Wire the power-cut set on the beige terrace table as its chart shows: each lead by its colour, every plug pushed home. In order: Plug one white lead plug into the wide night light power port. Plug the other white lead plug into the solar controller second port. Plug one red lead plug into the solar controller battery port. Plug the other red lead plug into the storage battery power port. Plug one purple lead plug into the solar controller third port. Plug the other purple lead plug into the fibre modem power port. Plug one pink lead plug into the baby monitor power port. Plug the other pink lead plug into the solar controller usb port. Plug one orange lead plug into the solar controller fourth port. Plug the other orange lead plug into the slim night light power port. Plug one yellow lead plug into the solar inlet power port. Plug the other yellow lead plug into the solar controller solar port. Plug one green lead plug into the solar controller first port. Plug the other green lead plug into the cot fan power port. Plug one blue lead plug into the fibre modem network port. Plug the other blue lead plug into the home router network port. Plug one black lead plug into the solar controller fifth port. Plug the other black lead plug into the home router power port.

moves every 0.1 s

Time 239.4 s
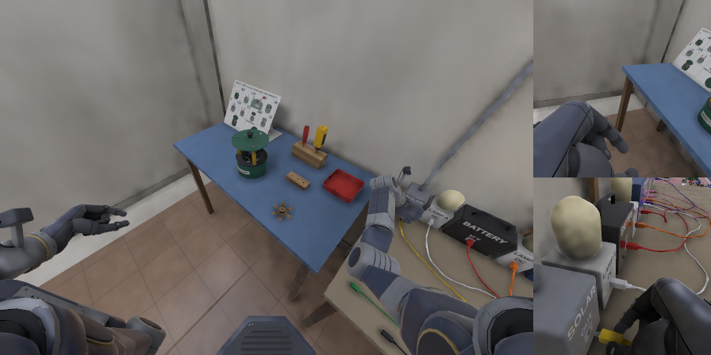C546 R645656353541584537567501425002t516535625i516558625m507545563r490543557l478542551e565618287 L404602312557569544562500421009t516470624i516436626m507457574r490460566l478461560e428632251 E500546

R504499503
R503499502
R503499502
hold
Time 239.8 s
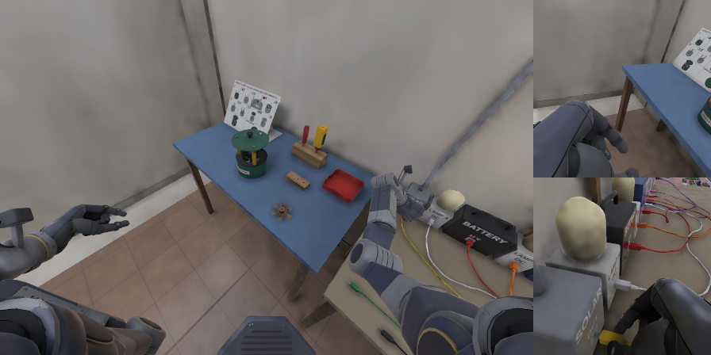C546 R646656354541584537567501425000t516536624i516557625m507545563r490543557l478542551e567616289 L404602312557569544562500421009t516470624i516436626m507457574r490460566l478461560e428632251 E500546

R501499501
hold
hold
Rt501507498i501492498
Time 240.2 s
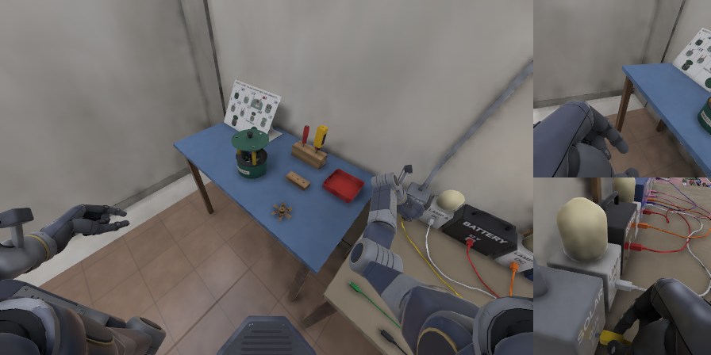C546 R646656355541584537567501425000t516536624i516557625m507545563r490543557l478542551e567616289 L404602312557569544562500421009t516470624i516436626m507457574r490460566l478461560e428632251 E500546

Rt502506498i501494498
Rt502508498i501492498
R501500500500501500500t502512496i502488495
R502500502500503500500t502516494i503484493
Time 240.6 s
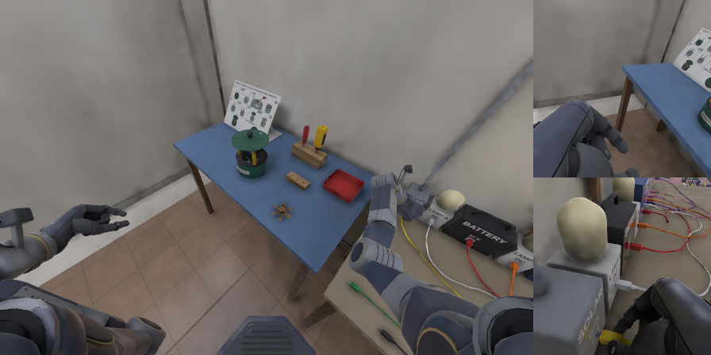C546 R646656355541584536566500425000t516536624i516557625m507545563r490543557l478542551e567616289 L404602312557569544562500421009t516470624i516436626m507457574r490460566l478461560e428632251 E500546

R503500504500505500500t503519493i504481492r500500499
R504500505500506500500t504521492i504479491m500500499
R504500505500505500500t505523491i503476489
R504500506501505500500t506524490i501474487
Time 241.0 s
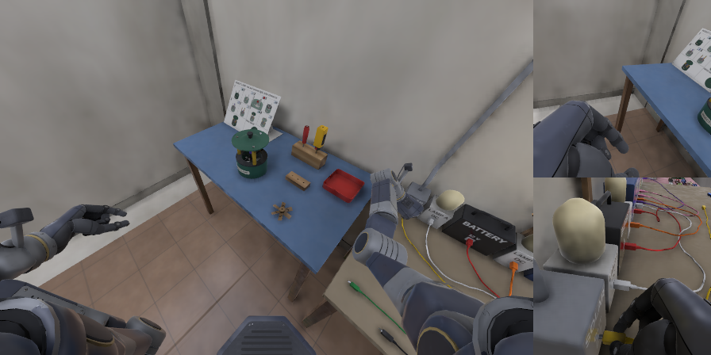C546 R647656356544584532559500420000t512537624i517558625m507545563r490543556l478542551e569611294 L404602313557569544562500421009t516470624i516436626m507457574r490460566l478461560e428632251 E500546

R504500506501504500500t508524490i504475488
R504499506501503499500t509524490
R504500504
R503500503500501500500
